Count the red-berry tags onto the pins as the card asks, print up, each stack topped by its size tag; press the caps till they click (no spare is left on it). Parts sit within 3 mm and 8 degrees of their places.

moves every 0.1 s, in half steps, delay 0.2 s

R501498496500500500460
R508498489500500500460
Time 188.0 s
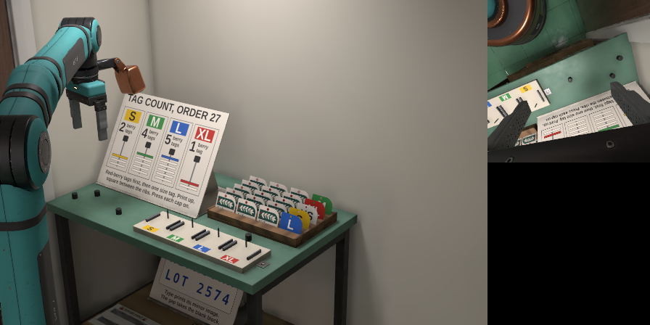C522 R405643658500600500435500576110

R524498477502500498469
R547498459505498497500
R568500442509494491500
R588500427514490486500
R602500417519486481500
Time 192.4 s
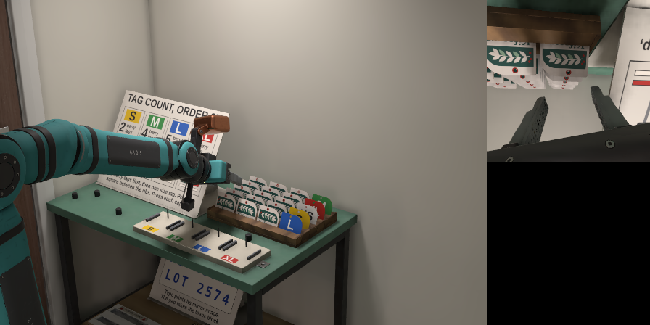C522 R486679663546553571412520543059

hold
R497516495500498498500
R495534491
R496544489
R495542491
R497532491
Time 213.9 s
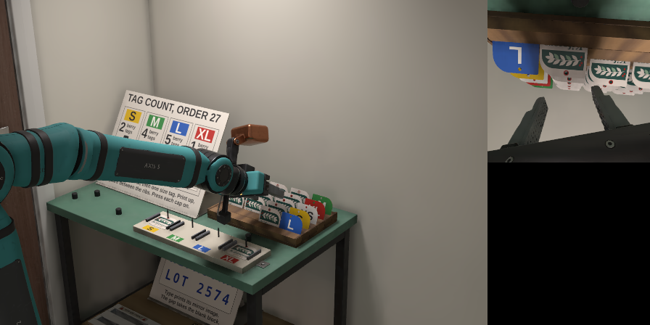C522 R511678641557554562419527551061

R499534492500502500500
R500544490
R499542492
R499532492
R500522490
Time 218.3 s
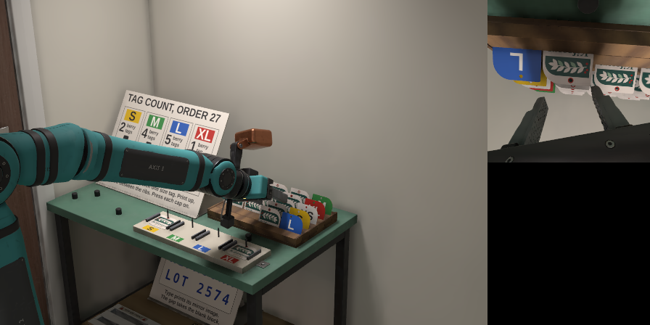C522 R513680641558554561419528552060

R500496500
hold
hold
R493488495
R487480494
R485484492
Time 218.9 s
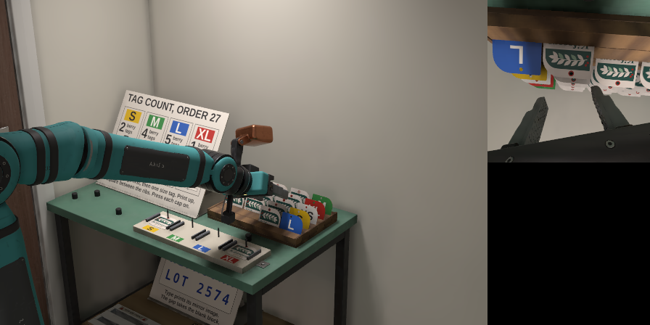C522 R514679641558554561419528552060

R489496494
R494506497
R498508500
hold
hold
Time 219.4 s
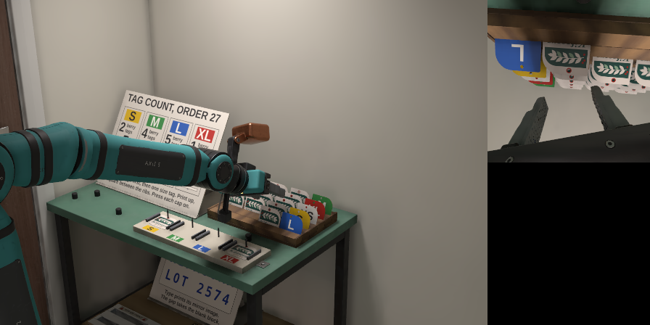C522 R512678641558554561419528552060

hold
hold
R494516497
R493534495502500500500
R493546493
R497544491
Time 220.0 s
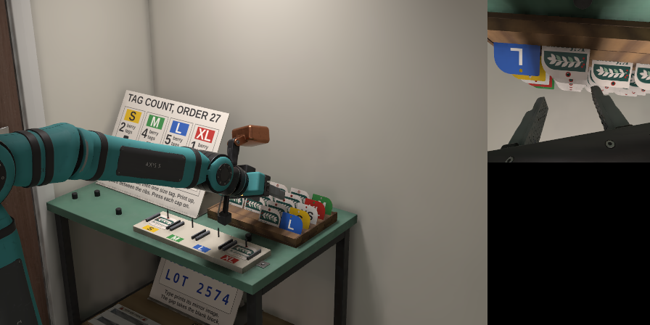C522 R511680640558554561419528552060

R500532490
R500522490
R499510492
R499508494500500500497
hold
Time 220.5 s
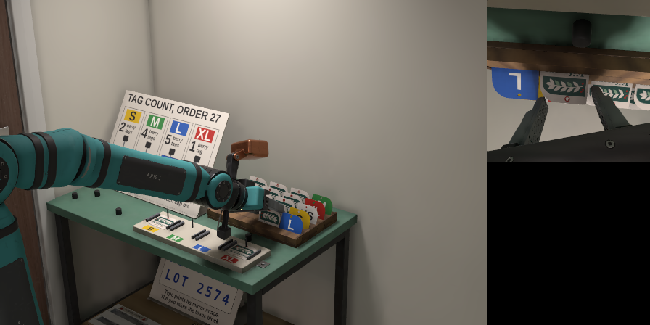C522 R511687639558553562419528552060

R501504496500500502497
R498504498499500504497
hold
R498504498499502504497
hold
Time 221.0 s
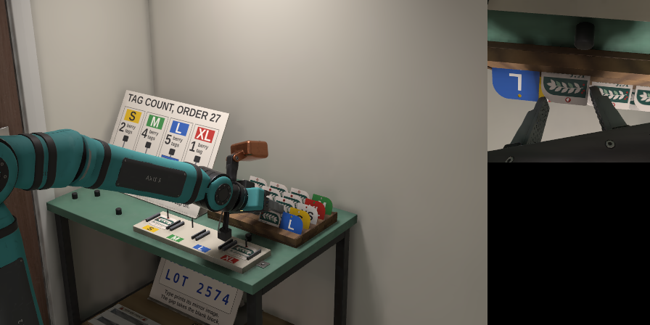C522 R511687639558552562419528552056

hold
hold
hold
R498498498
R500490500
R503478505
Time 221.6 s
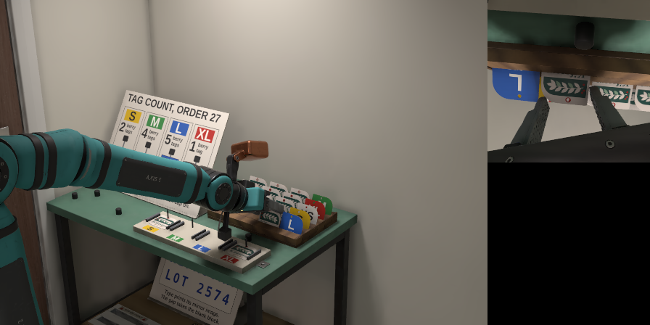C522 R511687639558553562419528552056

R507464507
R508452511500500500497
R506446513500500500496
R489448517500498502500
R484464514
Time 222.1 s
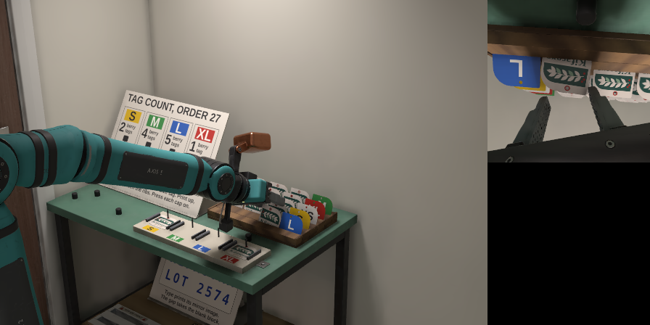C522 R513680641558553562419527552049

R485480508500500502500
hold
hold
hold
hold
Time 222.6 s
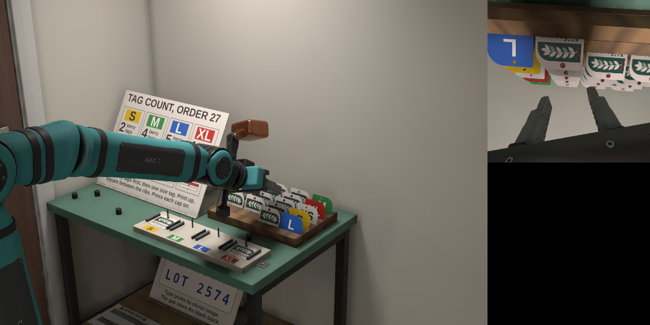C522 R511676643557554562419527552049

R502496488500500500511
R503496480500500498500
R503502482
R502508490
R500512498
R500510500
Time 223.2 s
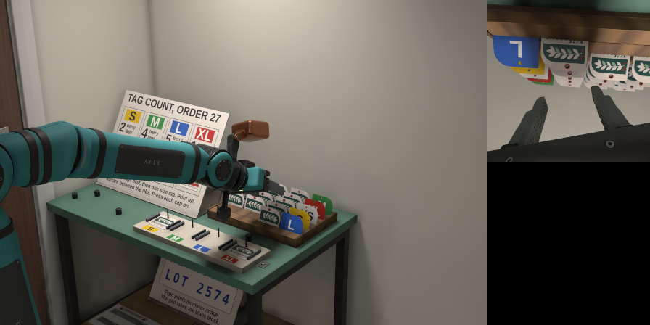C522 R511676640557554562419527552060

R500506500
hold
hold
R498498500
hold
